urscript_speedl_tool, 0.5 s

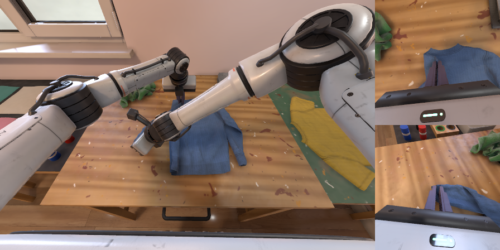R -200 468 294, -58 76 29, 46 1 89, 10. L -31 446 519, 0 94 34, 100 0 -1, 4. Base. Camera 1306, 0 77 64, 100 0 0

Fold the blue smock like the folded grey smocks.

speedl(in_tool([-0.001, 0.006, 0.000, -0.01, 0.00, 0.00]), a=5) # right
rq_move(254) # right
speedl(in_tool([0.000, 0.000, 0.000, 0.00, 0.00, 0.00]), a=5) # left
rq_move(244) # left
set_base([0.000, 0.000, 0.000])
